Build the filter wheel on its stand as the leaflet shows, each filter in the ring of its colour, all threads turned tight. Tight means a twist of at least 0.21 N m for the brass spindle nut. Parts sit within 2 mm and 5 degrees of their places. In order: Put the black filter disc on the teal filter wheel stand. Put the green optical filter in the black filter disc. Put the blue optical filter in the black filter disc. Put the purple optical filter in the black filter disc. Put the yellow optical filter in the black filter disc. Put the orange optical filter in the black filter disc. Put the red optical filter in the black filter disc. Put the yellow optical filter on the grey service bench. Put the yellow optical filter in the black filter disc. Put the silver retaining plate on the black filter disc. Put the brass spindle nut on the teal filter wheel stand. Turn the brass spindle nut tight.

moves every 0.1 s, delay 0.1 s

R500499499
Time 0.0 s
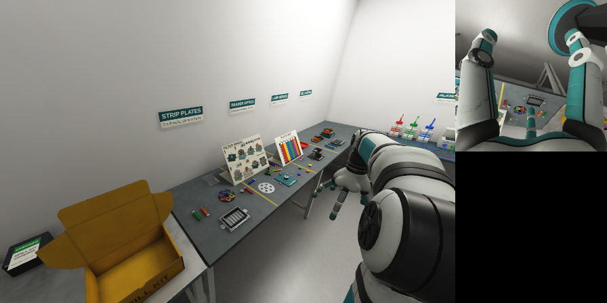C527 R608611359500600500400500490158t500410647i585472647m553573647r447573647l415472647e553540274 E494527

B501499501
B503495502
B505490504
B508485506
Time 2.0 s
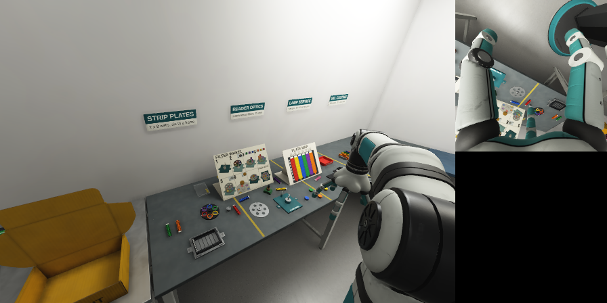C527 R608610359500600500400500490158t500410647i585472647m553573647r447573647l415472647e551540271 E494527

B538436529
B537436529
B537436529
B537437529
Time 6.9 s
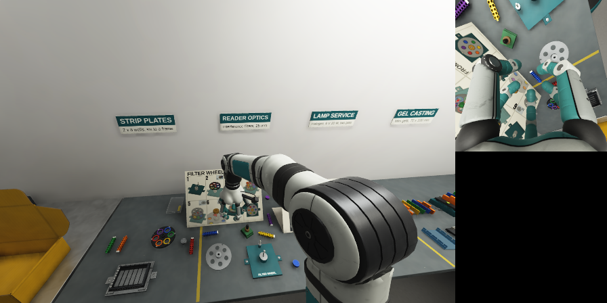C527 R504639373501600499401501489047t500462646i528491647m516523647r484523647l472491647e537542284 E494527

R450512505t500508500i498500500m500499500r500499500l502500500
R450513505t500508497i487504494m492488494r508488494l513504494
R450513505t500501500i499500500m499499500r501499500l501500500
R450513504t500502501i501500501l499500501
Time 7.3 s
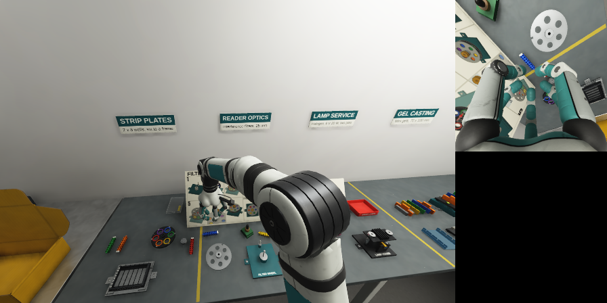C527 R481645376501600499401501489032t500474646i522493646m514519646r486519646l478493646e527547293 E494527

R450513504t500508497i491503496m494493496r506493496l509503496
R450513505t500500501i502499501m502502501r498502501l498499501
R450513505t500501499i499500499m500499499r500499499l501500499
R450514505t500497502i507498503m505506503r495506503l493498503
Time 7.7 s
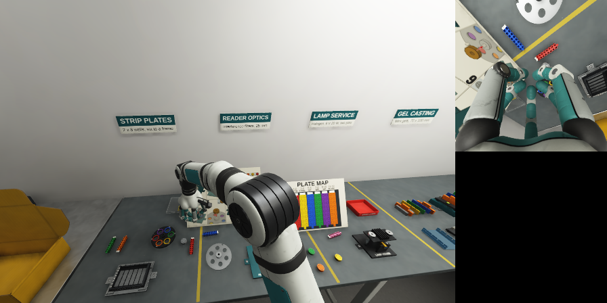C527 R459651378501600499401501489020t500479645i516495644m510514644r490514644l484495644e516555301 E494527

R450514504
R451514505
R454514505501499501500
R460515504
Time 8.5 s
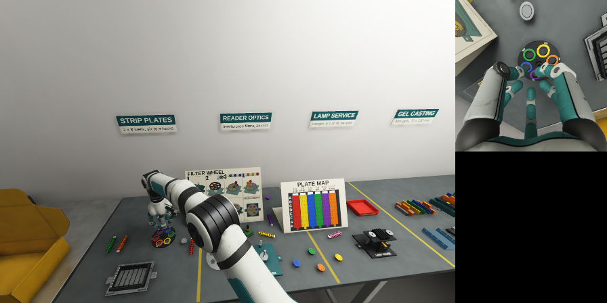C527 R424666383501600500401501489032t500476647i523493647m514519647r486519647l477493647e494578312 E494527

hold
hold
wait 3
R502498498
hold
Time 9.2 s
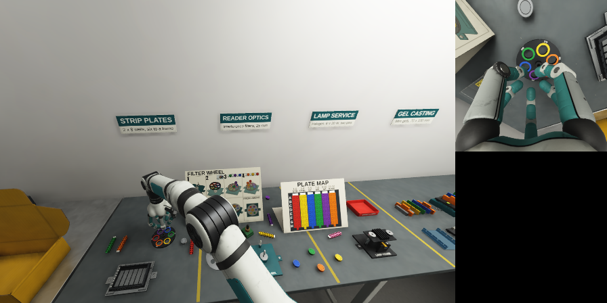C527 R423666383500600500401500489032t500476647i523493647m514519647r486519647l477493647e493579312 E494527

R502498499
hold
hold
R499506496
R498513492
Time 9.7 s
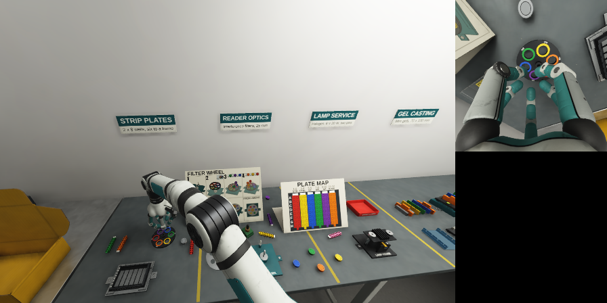C527 R423666382500600500401500489032t500476647i523493647m514519647r486519647l477493647e493579312 E494527

R497517491
R497516492
R498516493
R499516494
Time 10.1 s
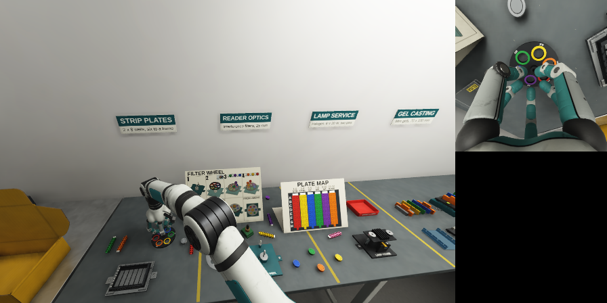C527 R422673379500600500401500489032t500476647i523493647m514519647r486519647l477493647e492579312 E494527

R500516496
R501516498
R501512499
R501507499
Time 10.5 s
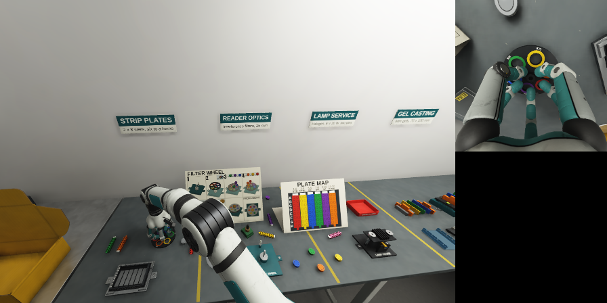C527 R421681378500600500401500489032t500476647i523493647m514519647r486519647l477493647e490582312 E494527

hold
hold
Rt500502500i499500500m499499500r501499500l502500500
Rt500505500i495501500m497496500r503496500l505501500
hold
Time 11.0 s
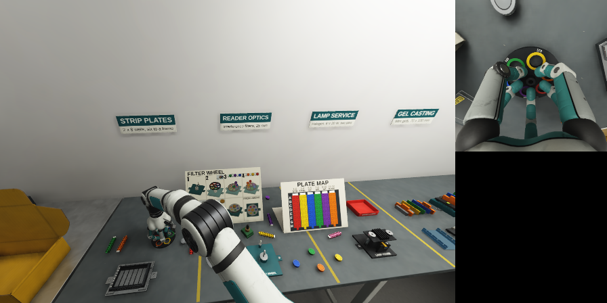C527 R421683378500600500401500489032t500476647i523493647m514519647r486519647l477493647e490582312 E494527

Rt500505500i495502500m497496500r503496500l505502500
Rt500505500i495502500m497496500r503496500l505502500
Rt500505500i495502500m497496500r503496500l505502500
Rt500500499i495502500m497496500r503496500l505502500
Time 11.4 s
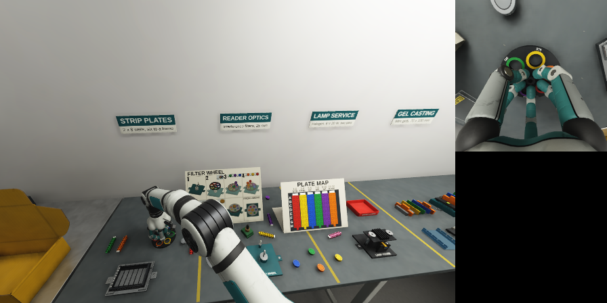C527 R421682378500600500401500489019t500483647i516495647m510514647r489514647l484495647e490582312 E494527

Rt500499500i499500500m497496500r503496500l503501500
Rm499499500r504495500l500500499
Rt500505498i493502496m496495496r504495496l507502496
Rt500510496i487504493m493491493r507492493l512504493
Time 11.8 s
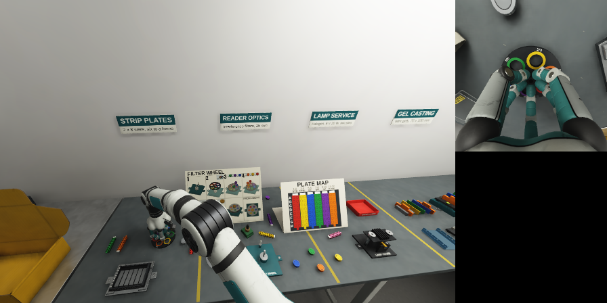C527 R421682378500600500401500489015t500483647i516495647m509512648r492511648l485495648e490582312 E494527

Rt500512494i483506490m490488490r509489490l516505490
Rl516504491
R501497499i485504491
R501494499
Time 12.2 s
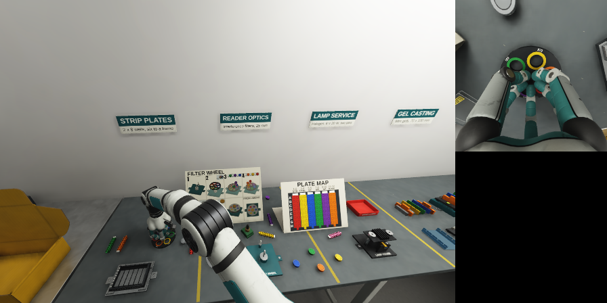C527 R421683378500600500401500489011t500485646i514496646m508510646r492510646l486496646e490582312 E494527

R501489499m491489492
R501486499
R501485499
R501486500
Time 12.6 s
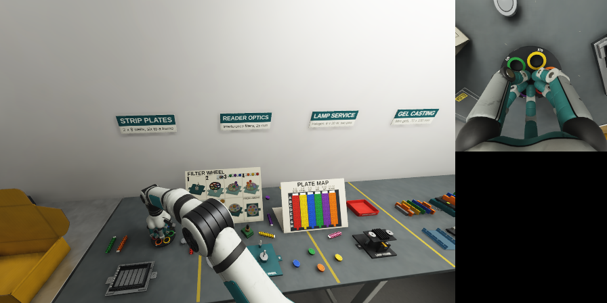C527 R421679378500600500401500489011t500485646i514496646m508510646r492510646l487496646e491581312 E494527

R501490499
hold
hold
hold
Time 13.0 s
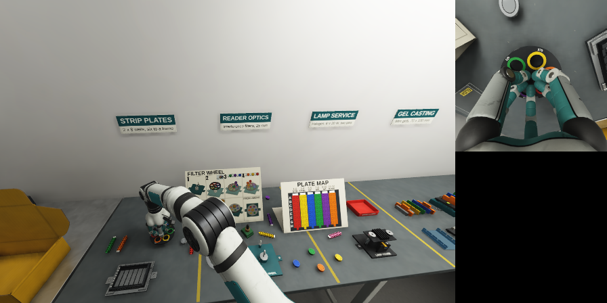C527 R421676378500600500401500489011t500485646i514496646m508510646r492510646l487496646e492580311 E494527

R512495497500503500500
R525492495500507500500
R538488493500511500500
R546488491500513500500
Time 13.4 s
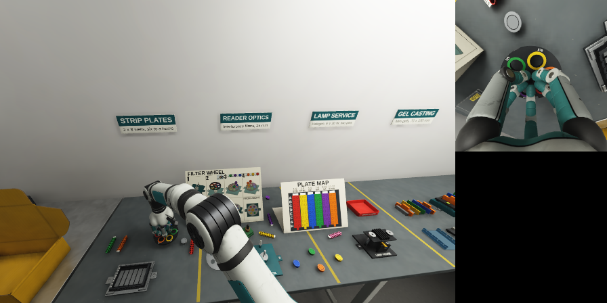C527 R428674377500600500400500496011t500485646i514496646m508510646r492510646l487496646e495575310 E494527

R551487489500514500500t500511494i484503491m491490492r509490492
R553486489500514500500
R553485489499514500500
R553485490499515499500
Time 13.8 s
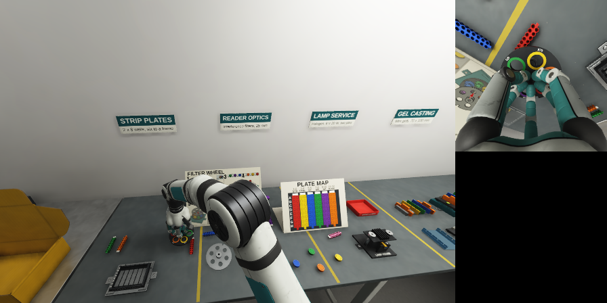C527 R449669372499600500401499517011t500485646i514496646m508511646r492510646l487496646e507561304 E494527

R553485490500515499500
R553485489500514499500
R554485489500514499500
R554486489500515500500
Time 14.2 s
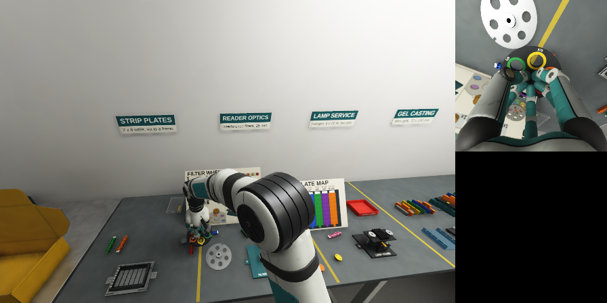C527 R472663368500600500407500538011t500485646i514496646m508511646r492510646l487496646e521550296 E494527

R553487488499515500500
R553488486499514499500
R553489486500514499500
R553491485500514499500r509491493l516503491
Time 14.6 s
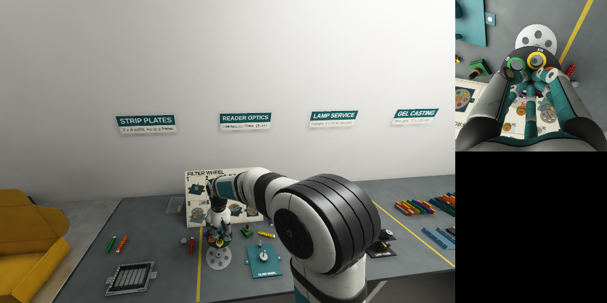C527 R498657362500600500420500560011t500485646i514496646m508511646r492510646l487496646e535542283 E494527

R554494484500515499500
R554496485500515499500
R554498485499514500500
R553501484499514500500
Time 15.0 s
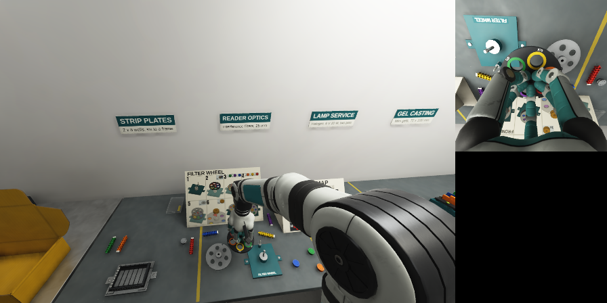C527 R518656357500600500433500574011t500485646i514496646m508511646r492510646l487496646e541540274 E494527

R550504485500515499500
R544506486500514499500
R532510490500511499500
R520514495500508499500
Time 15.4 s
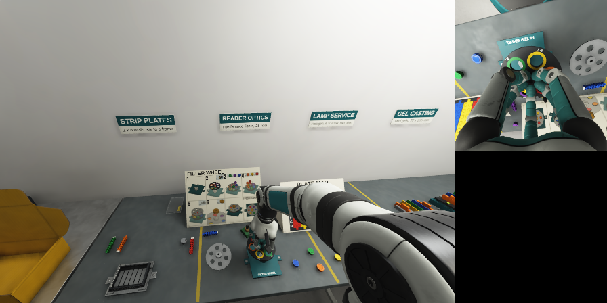C527 R539659350499600500451500587011t500485646i514496646m508511646r492510646l487496646e545539266 E494527

R509510498
hold
Rm491491493
hold
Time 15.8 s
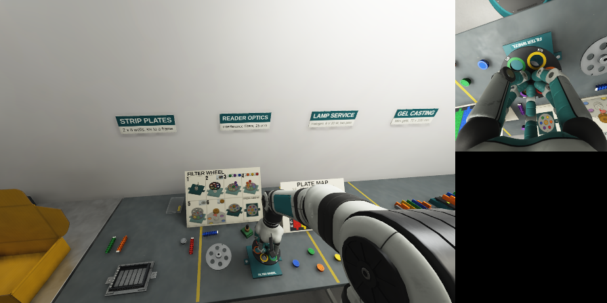C527 R541662350500600500454500589011t500485646i514496646m508511646r492510646l487496646e545539268 E494527

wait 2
R501500500
hold
R500500500t499512493r509492493
hold
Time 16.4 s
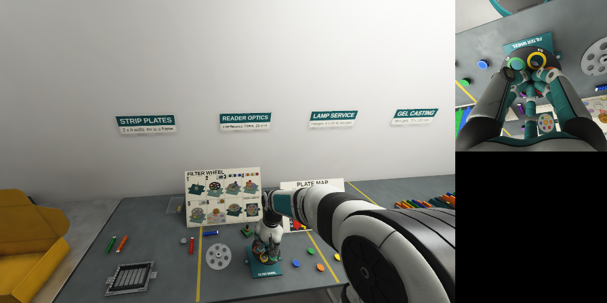C527 R541662350500600500454500589011t500485646i514496646m508511646r492510646l487496646e545539268 E494527

hold
hold
R500502502
R499505504
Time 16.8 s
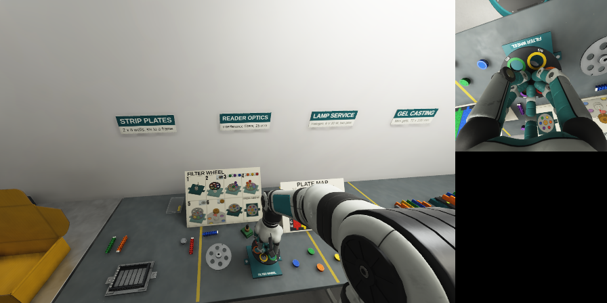C527 R541662350500600500454500589012t500486646i514496646m508511646r492511646l487497646e545539268 E494527

R500506503
R501504501
hold
hold
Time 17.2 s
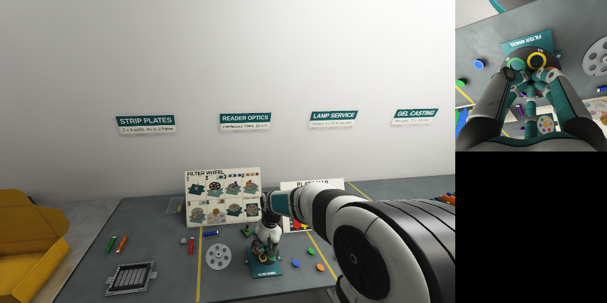C527 R541664351500600500454501589012t500486646i514496646m508511646r492511646l487497646e545539271 E494527

hold
R500501499500499500500
R500503499
R501503500
R501502500
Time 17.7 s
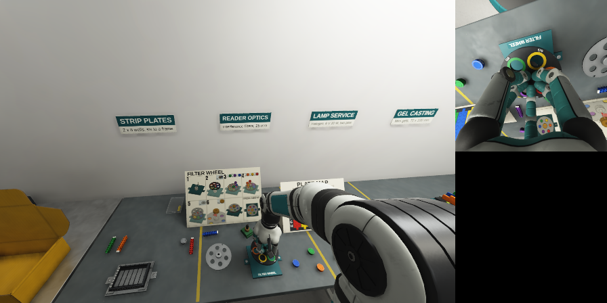C527 R541665351500600500453501588012t500486646i514496646m508511646r492511646l487497646e545540272 E494527

R501501499
hold
Rt499511493l516504490
hold
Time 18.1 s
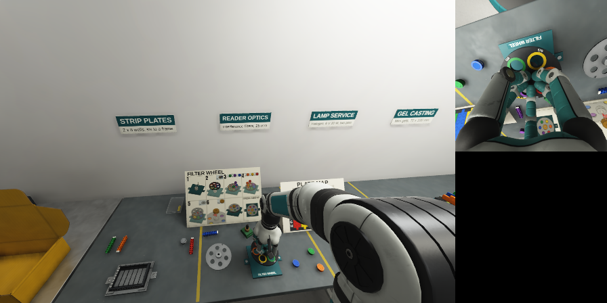C527 R541666351500600499453501588012t500486646i514496646m508511646r492511646l487497646e544540272 E494527

R501500500
R501502500
R501505500
R501505500
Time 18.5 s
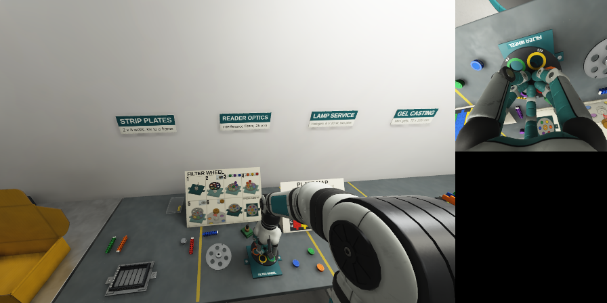C527 R541667351500600500453501588012t500486645i514496646m508511646r492511646l487497646e544540273 E494527

R500504500
R500502499
R501501499
hold
hold
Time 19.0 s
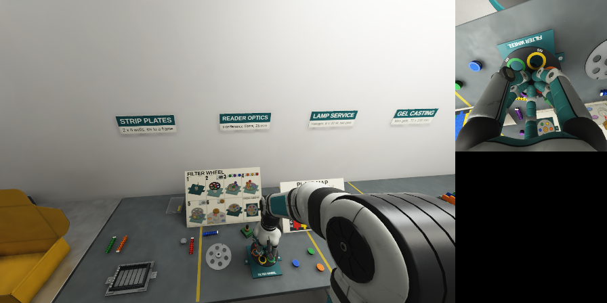C527 R541668352500600500453500588012t500486645i514496646m508511646r492511646l487497646e544540274 E494527

R501500499
R500498499500501500500
Rt499511494i484503491m490491492l516502491
R501499500500501500500
hold
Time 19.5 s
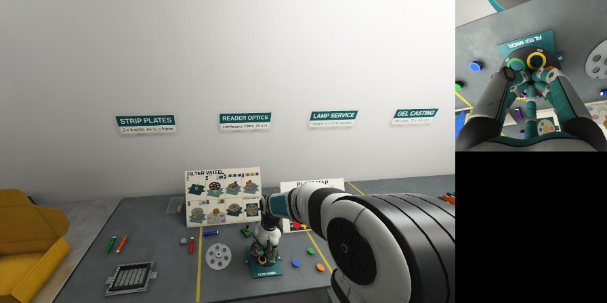C527 R541668351500600500454501589012t500486645i514497646m508512646r492511646l487497646e544540274 E494527

R501500499
R501501499
hold
R500501500
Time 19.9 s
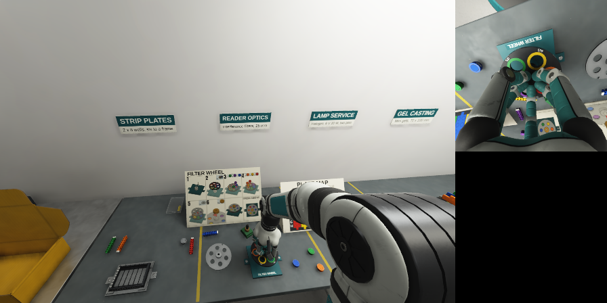C527 R541669351500600499455501589012t500486645i514497646m508512646r492511646l487497646e544540274 E494527

hold
hold
hold
R501502499
R501504499
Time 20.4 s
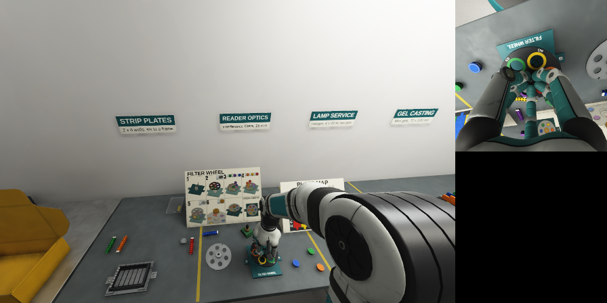C527 R541669351500600499455501589012t500486645i514497646m508512646r492511646l487497646e544540275 E494527

R501506500
R501506500500499500500
R501506499
R500506499
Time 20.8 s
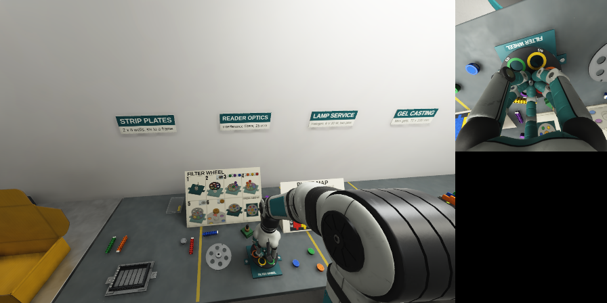C527 R541672351500600499454501589012t500486645i514497646m508512646r492511646l487497646e544540277 E494527

R500506500
R501505500
R501505499
R500504499
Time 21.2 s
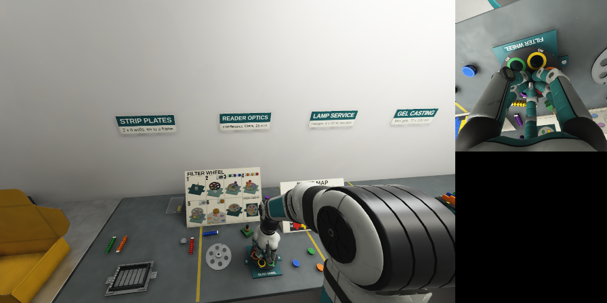C527 R541674351501600499454501589012t500486646i514497646m508512646r492511646l487497646e544541279 E494527

R500502500500499500500
Rt499511493i484504490m491490493r508493494l516503490
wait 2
Rt499506497i492502496m495495497r505496497l508502496
Rt500500501i500500501m500499500r500499500l500500501
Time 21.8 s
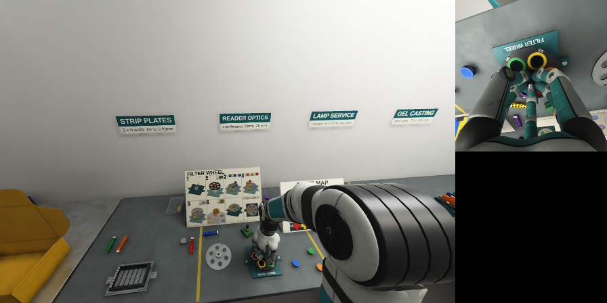C527 R541675351501600499453501588012t500486645i514497646m508511646r492511646l487497646e544541280 E494527

Rt500499500i501500500m500501500r500501500l499500500
R501501499i501500500m500501500r500501500
Rt500500499i501500499m500501499r500501499l499500499
Rt500499500i501499500m501501500
Rt500495500i505498500m503505500r497505500l495498500
Rt500493500i507497500m505506500r496507500l493497500
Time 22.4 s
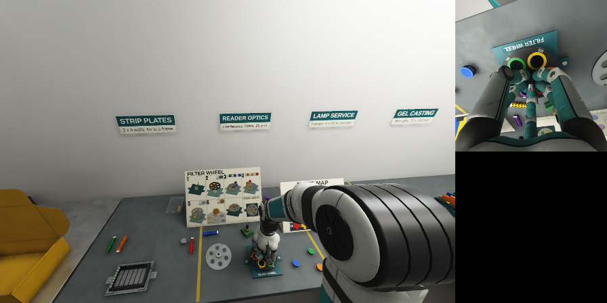C527 R541675351501600499453501588016t500484646i516497646m509513646r491512646l485497646e544541280 E494527

Ri508496500m505507500l493496500
Rt500496501i506496501m505506501r497504501l495496501
R501498500i504497501l498498501
R501495500t500501500i500499500m501500500r500499500l501500500
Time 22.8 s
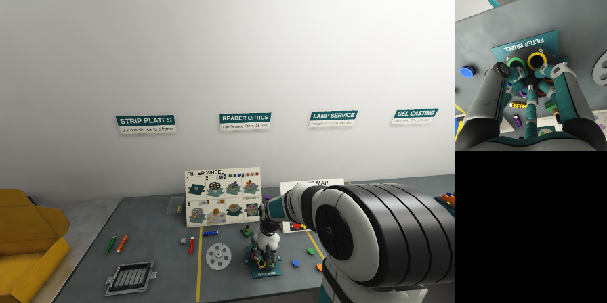C527 R541675351501600499453501588029t500477646i522493646m513519645r488518646l478493646e544541280 E494527

R501489499t500510495i485505493m491487493r508488493l514505493
R501481499t500519489i474509484m483477484r516478484l526509484
R500476499t500498502i501500502m501501502r498502502l498500502
R500476499t500497503i504499503m502503503r498503503l497499503
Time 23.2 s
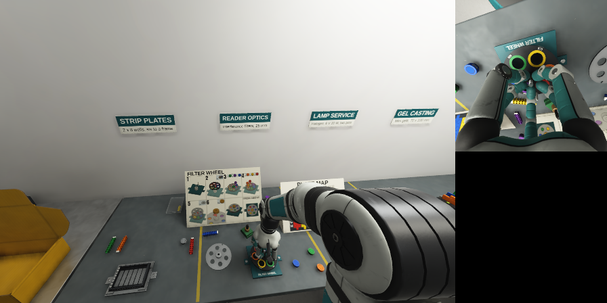C527 R541671351501600499453501588008t500486641i511496640m507509640r494508640l490496640e544540276 E494527

R501478500t500491505i511497506m506509506r493510506l488498506
R501481500t500495502l493498503
R501487500
R501494500
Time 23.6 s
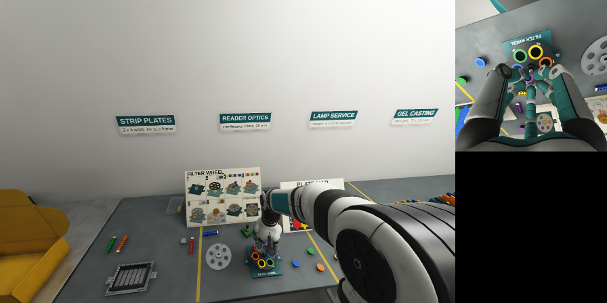C527 R541661351501600500453501588024t500479646i519494645m512516645r489516645l482494645e545539269 E494527

Ri501500501
hold
R501499499
Rt500497502i505498502m502503502r498503502l495498502
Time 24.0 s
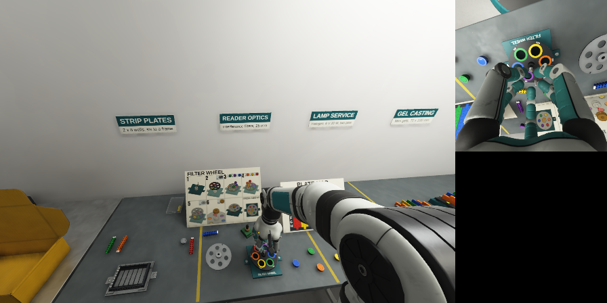C527 R541660352501600499453501588028t500478647i521493647m513517646r487518646l479493646e545539269 E494527

Rt500481506i526492506m512516506r488516506l474492507
Rt500459506i560481501m526536506r474536506l440481501
Rt500446500i575476488m533546500r466546500l425476488
Rt500454494i566478477m529540494r471540494l434478476
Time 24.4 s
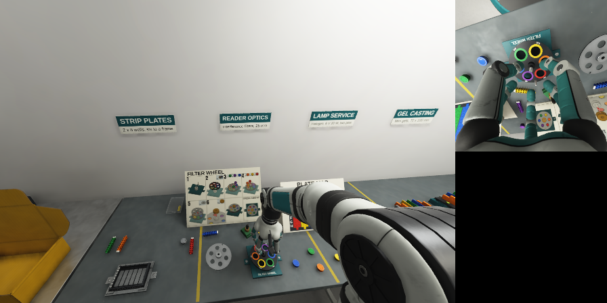C527 R541660351501600499453501588066t500458653i546485653m524533652r476533652l454485653e545539268 E494527

Rt500470493
hold
Ri506498494l493498494
hold
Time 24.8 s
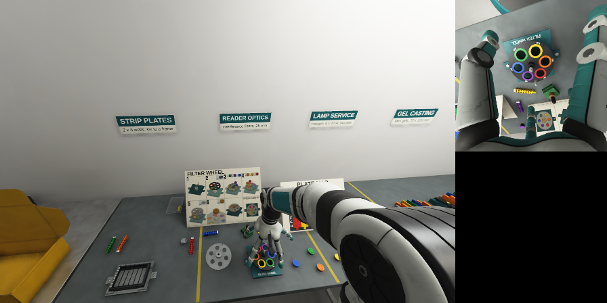C527 R541660351501600499453501588158t500410647i610464632m552571647r448571647l390464631e545539268 E494527

R502500500t500505500m499499500r501499500
R512501500t500509500m497496500r503496500
R526503501t500512500m495493500r505493500
R540505503t500511500m494492500r506492500
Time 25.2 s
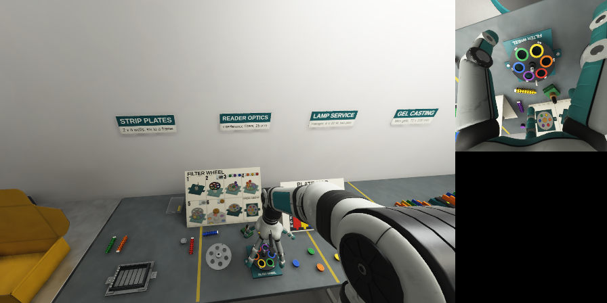C527 R543660352501600499453501588158t500414647i612463629m551570647r449571647l388463629e545539269 E494527

R551506505500499500500t500508500m494492500r506492500
R556507505501498500500t500506500m494492500r506491500
R557507505t500504500m494491500r506491500
R557506506500499500500t500505500m493491500r507491500
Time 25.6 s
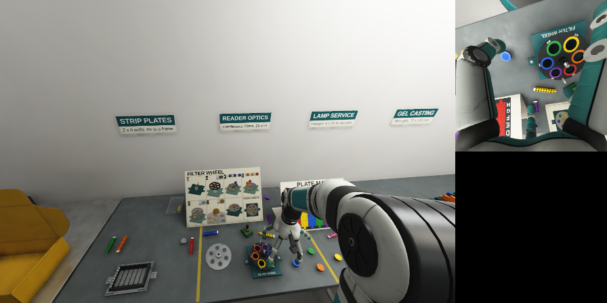C527 R566663354500600500452500587130t500427647i612463629m543559647r457559647l388463629e549540275 E494527

R557506507t500506500m493491500r507491500
R556509507500499499500t500507500m493491500r507491500
R553512506t500508500m493491500r507491500
R540515505501499499500t500508500m493491500r507490500
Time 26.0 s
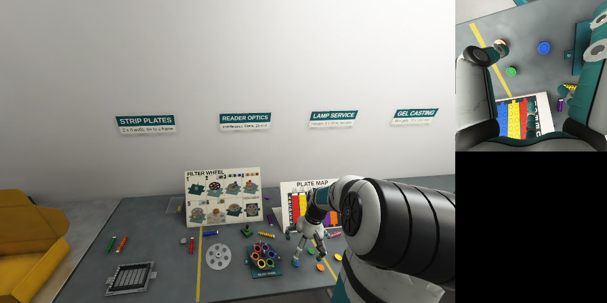C527 R587666356499600499451500587110t500433647i612463629m536549647r464549647l388463629e555542282 E494527

R524517503t500508500m493490500r507490500
R510512501t500508500m493490500r507490500
Rt500508500m493490500r507490500
Rt500509500m493490500r507491500
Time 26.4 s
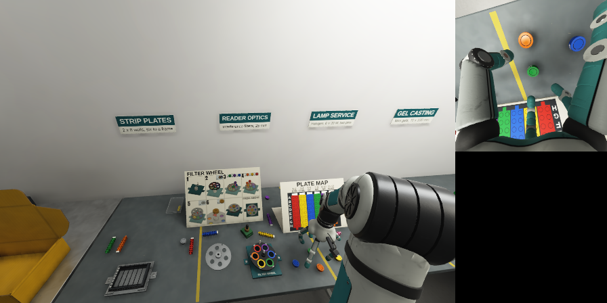C527 R599673358499600500450500586081t500445647i612463629m527537647r474536647l388463629e561545289 E494527

Rt500510500m493490500r507491500
Rt500511500m493490500r507491500
Rt500511500m497495500r503495500
Rt500511500m497495500r503495500
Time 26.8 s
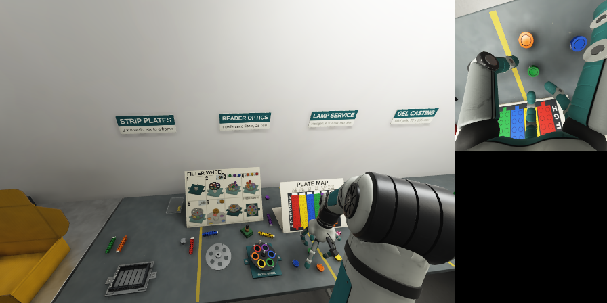C527 R599673358500600500450500587058t500455647i612463629m519527647r481527647l388463629e561545289 E494527

R499499499t500511500
Rt500508500
Rt500508497i500500501m495493497r505493497l501500501
Rt500502500i501500500m499500500r501499500l499500500
